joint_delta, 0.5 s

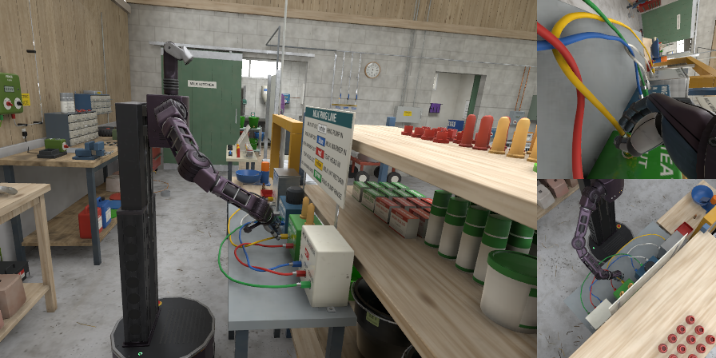R joints 33 56 -58 60 -46 46 34, 500 -334 907, 59 3 -81, -6 100 0, 16, tips 13 25 104, 20 54 105, 5 53 105, -8 34 55, -18 33 50. Torso joints 838. Base. Camera 298 -1486 1431, 13 96 -24, 99 -12 6

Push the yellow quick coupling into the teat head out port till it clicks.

R500500500500500501499489t500504501i500491501m500495500r500500500l500500500 B500500500
